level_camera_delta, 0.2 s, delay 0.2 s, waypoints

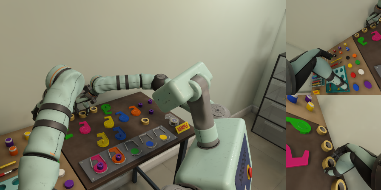R -272 668 968, 0 100 0, -97 0 23, 33, tips 13 15 104, 18 60 105, 3 61 105. L -256 435 560, 0 100 0, 88 0 -47, 81, tips 13 10 103, 18 -89 104, 3 -90 105. Base. Camera 689, 3 49 87, 100 -6 0

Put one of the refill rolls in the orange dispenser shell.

R501496500500499500485t501510498i500494498m500497499 L500500500500500500500 B500500500
